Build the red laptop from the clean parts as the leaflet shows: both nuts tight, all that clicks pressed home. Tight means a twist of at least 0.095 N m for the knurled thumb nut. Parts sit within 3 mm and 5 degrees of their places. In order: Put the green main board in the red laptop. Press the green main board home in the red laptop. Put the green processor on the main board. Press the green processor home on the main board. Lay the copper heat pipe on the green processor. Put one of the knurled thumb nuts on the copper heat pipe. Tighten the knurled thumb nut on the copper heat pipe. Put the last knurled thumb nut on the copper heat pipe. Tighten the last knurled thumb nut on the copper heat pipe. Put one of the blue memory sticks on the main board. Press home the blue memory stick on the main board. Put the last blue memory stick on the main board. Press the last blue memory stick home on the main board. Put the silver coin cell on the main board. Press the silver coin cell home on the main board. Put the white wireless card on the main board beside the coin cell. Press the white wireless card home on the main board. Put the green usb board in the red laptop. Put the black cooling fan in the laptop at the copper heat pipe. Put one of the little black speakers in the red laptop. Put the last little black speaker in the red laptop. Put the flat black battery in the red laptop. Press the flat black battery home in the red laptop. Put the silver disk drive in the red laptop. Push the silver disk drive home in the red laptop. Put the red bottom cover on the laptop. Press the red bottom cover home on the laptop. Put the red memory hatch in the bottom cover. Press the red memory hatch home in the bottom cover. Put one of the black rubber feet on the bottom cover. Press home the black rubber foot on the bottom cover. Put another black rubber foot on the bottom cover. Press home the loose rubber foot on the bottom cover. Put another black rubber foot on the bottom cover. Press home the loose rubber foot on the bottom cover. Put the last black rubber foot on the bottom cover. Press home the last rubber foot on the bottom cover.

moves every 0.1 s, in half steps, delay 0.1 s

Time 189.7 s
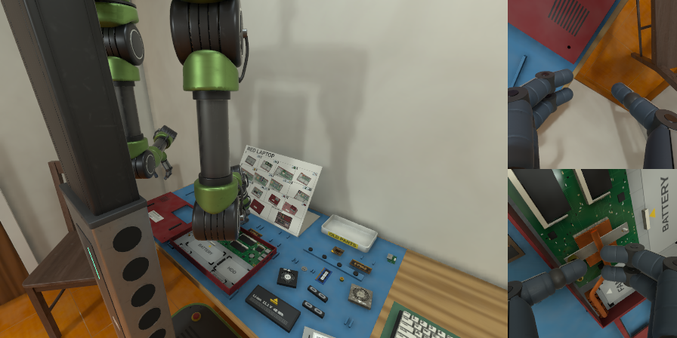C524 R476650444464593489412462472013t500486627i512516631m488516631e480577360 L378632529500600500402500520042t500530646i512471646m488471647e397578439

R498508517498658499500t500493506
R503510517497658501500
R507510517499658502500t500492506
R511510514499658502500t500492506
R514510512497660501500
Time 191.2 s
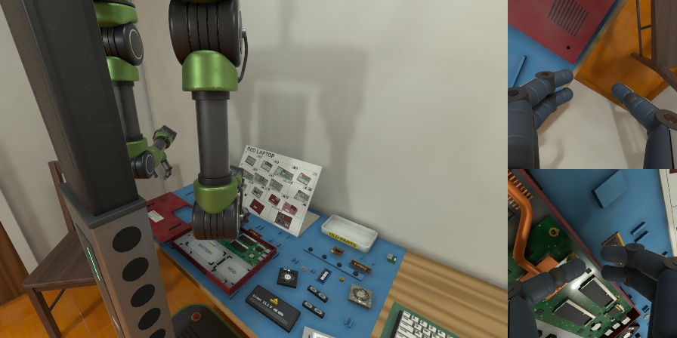C524 R485650447538592505592462512014t500485629i512516631m488516631e480577361 L378632529500600500402500520042t500530646i512471646m488471647e397578439

R496512476500660500500
R491512478500660500500t500486507
R486512480500660500500
R484510483500650500500t500485507
R487490487500608500500
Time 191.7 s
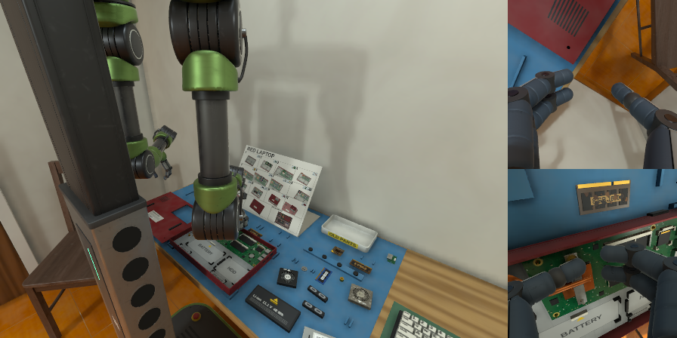C524 R483650442518593467545462419014t500484629i512516631m488516631e480577361 L378632529500600500402500520042t500530646i512471646m488471647e397578439

R492472494501554498500
R500470500501476498500t500485507
R508478506501412498500t500490504
R511488510500370500500t500503499
R511496514500352500500t500511495
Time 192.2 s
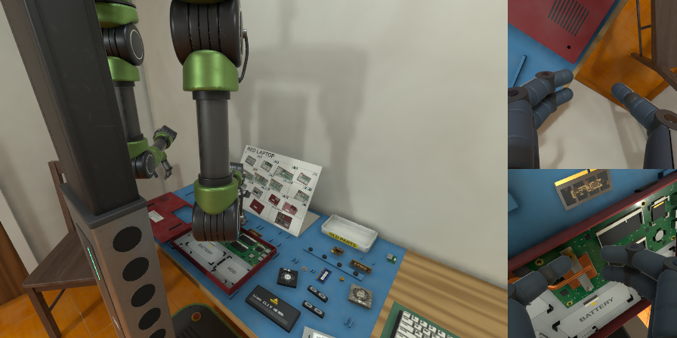C524 R484646442529592475569462439026t500473635i512516631m488516631e480577360 L378632529500600500402500520042t500530646i512471646m488471647e397578439

R509498518500346500500t500512494
R505500521499344502500
R501500521499342502500
R495500520499342502500
R488500519499342502500
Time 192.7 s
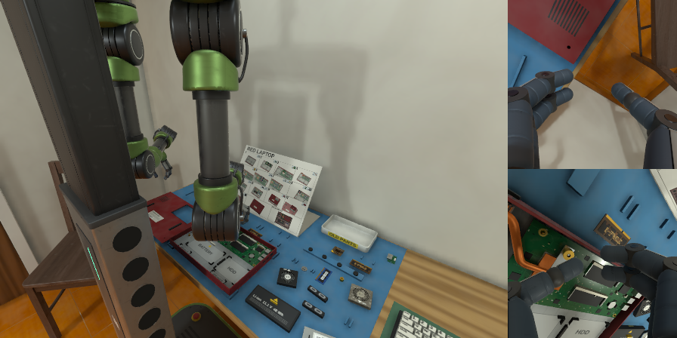C524 R485646447536592514586462534016t500482630i512516631m488516631e480577360 L378632529500600500402500520042t500530646i512471646m488471647e397578439

R485500517499344502500
R482500514499344502500
R480500508499344502500
R478500505499342502500
R476500499500342500500
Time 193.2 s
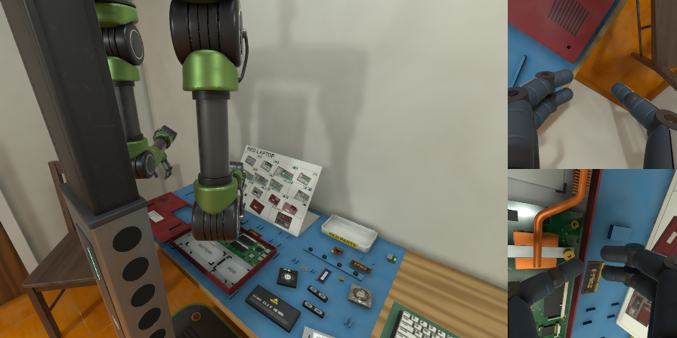C524 R481646451507593537518462591016t500482630i512516631m488516631e480577360 L378632529500600500402500520042t500530646i512471646m488471647e397578439

R477500493500342500500
R478500489500342500500
R481500484498342499500
R485500481499344497500
R488500479499344497500
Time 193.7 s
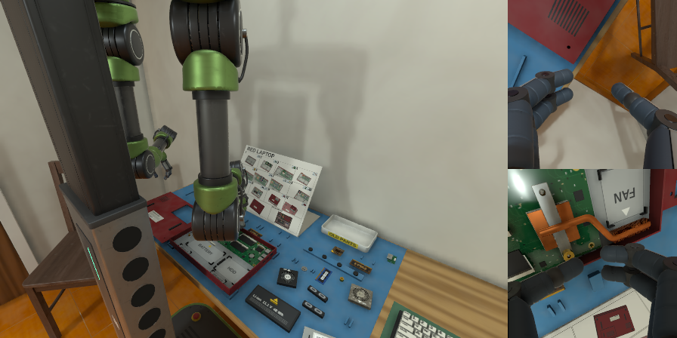C524 R476646449470592523427462557016t500482630i512516631m488516631e480577360 L378632529500600500402500520042t500530646i512471646m488471647e397578439

R494500477501344498500
R499498475500342500500
R503498475500342500500
R509498478501342498500
R512500479501342498500
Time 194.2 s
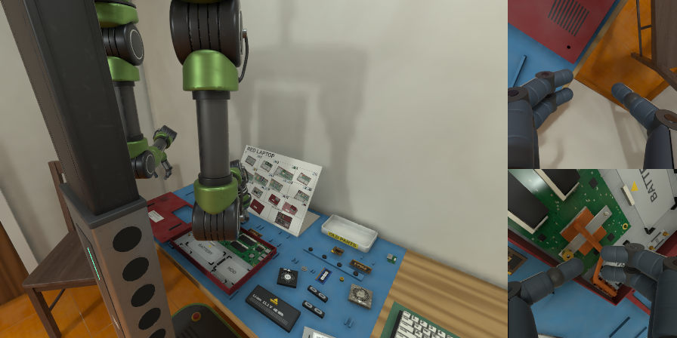C524 R475646444465592483417461460016t500482630i512516631m488516631e480577360 L378632529500600500402500520042t500530646i512471646m488471647e397578439

R517504484501344498500
R520506487503352499500
R517504493503392499500
hold
R504500497
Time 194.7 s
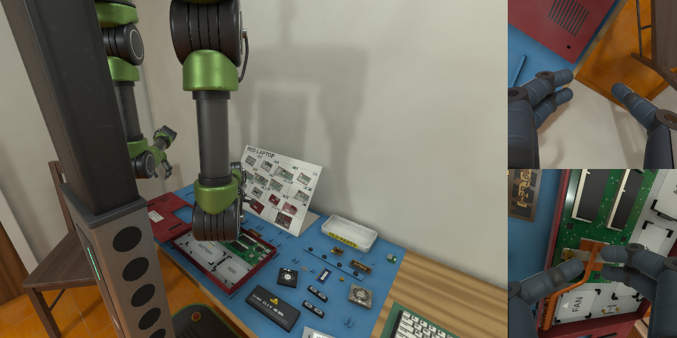C524 R479646441492593463479462410016t500482630i512516631m488516631e480577360 L378632529500600500402500520042t500530646i512471646m488471647e397578439

hold
R499500497500498500500
hold
hold
R500510500
R500520500
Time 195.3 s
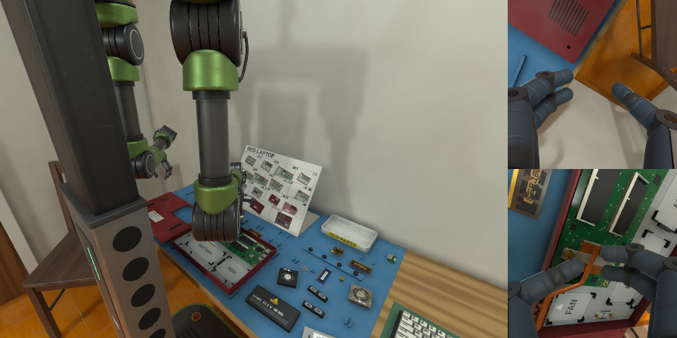C524 R479647441493593463482463409016t500482630i512516631m488516631e480577360 L378632529500600500402500520042t500530646i512471646m488471647e397578439

R500528500
R498528499500508500500
R493520501500550500500
R487514500500596500500
R483510503499632502500
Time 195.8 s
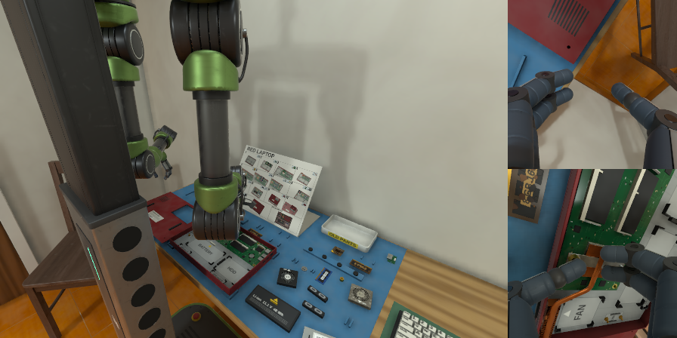C524 R478651442485593466462463415013t500486627i512516631m488516631e480577361 L378632529500600500402500520042t500530646i512471646m488471647e397578439

R483508507499650502500t500496503
R485508513500656500500t500495504
R490508515498658499500t500494504
R494508517498658499500t500494505
R497508519498658499500t500493505
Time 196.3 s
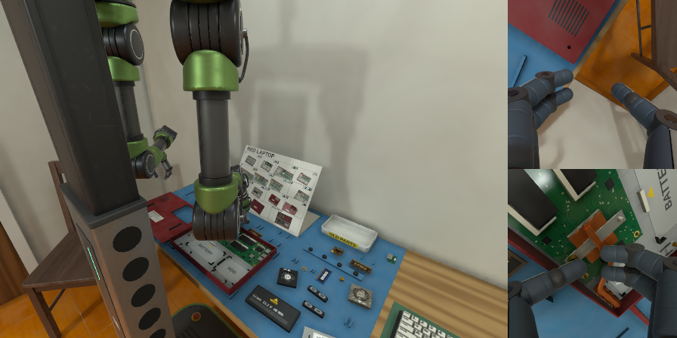C524 R476651445462593497408462492013t500486627i512516631m488516631e480577361 L378632529500600500402500520042t500530646i512471646m488471647e397578439

R503508517498658499500
R507510517497658501500t500493506
R513510515499660502500t500493506
R514510512499660502500t500492507
R517510506499658502500
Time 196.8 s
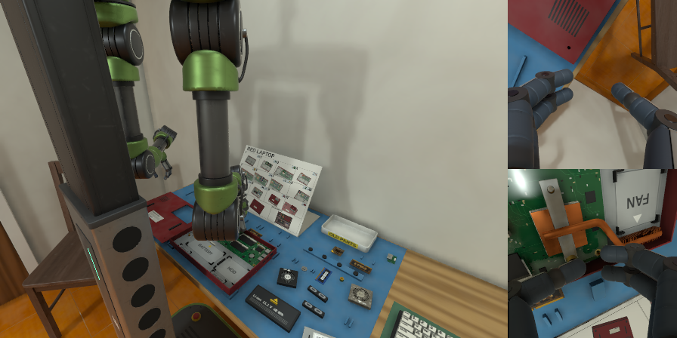C524 R478650450485592535461462584014t500485628i512516631m488516631e480577361 L378632529500600500402500520042t500530646i512471646m488471647e397578439

R519510503499658502500t500491507
R521512499499658502500
R521512495499658502500t500490507
R519512489499658502500
R516512486499658502500t500489507
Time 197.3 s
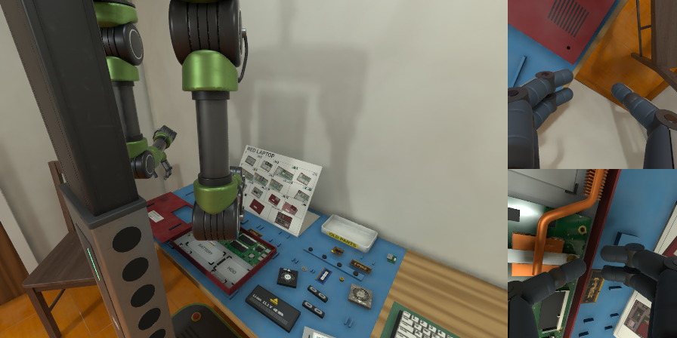C524 R482650450521592532549462579014t500485629i512516631m488516631e480577361 L378632529500600500402500520042t500530646i512471646m488471647e397578439

R513512482499660502500
R511514478500660500500
R505514476502660501500t500488507
R501514476502658501500
R496512476502658501500t500487507
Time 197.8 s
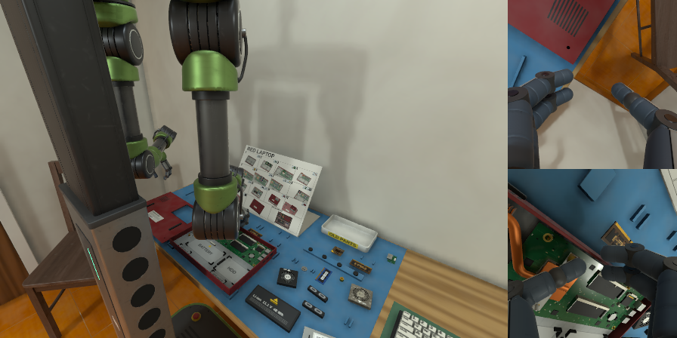C524 R485650446538593496592462491014t500485629i512516631m488516631e480577361 L378632529500600500402500520042t500530646i512471646m488471647e397578439

R492512476500658500500t500486507
R486512478500660500500
R483510480500652500500t500485507
R485490486500610500500
R489472490502558501500t500484507
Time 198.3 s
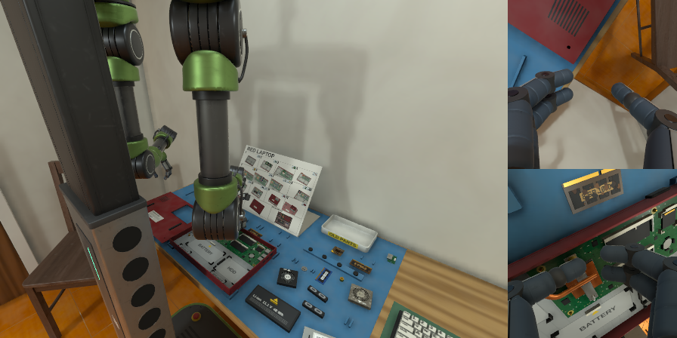C524 R483650442515593466539463416015t500484630i512516631m488516631e479577361 L378632529500600500402500520042t500530646i512471646m488471647e397578439

R491474500513502506500
R492486507526464511500t500490503
R494500508534442517500t500503498
R494508508536432522500t500511495
R492512507536430527500t500512495
